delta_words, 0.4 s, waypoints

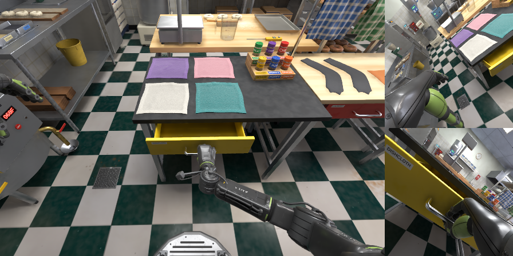R 44 675 398, 1 89 45, -1 -45 89, 0, tips 16 45 122, 24 53 125, 5 49 124, -10 43 56, -22 42 51. L -414 282 278, 0 100 0, 0 0 -100, 96, tips 15 12 123, 21 -106 124, 4 -106 125, -13 -107 122, -28 -104 102. Base. Head 0 50. Camera 1409, 0 77 64, 100 0 0

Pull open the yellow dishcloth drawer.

R left 1 up 3 near 90 tipaway 0t504529483i496484492m500486491r500499500l501499501 L near 1 B500500500
